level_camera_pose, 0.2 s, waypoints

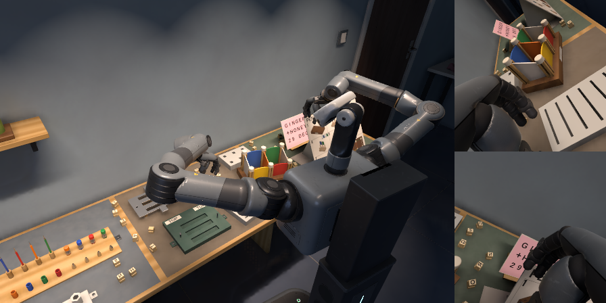R 407 714 1315, 0 100 1, -33 -1 94, 45, tips 17 16 124, 26 77 125, 6 77 125, -13 40 67. L -58 849 1049, 1 100 2, -65 2 -76, 45, tips 17 -16 123, 26 -77 125, 6 -77 125, -13 -40 67. Base. Camera 1012, 1 57 82, 100 -2 0
R602678579500600501467499594045t500500500i500500500m500500500r500500500 L486712512501600502435502424045t500500500i500500500m500500500r500500500 B500500500

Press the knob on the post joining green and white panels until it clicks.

done
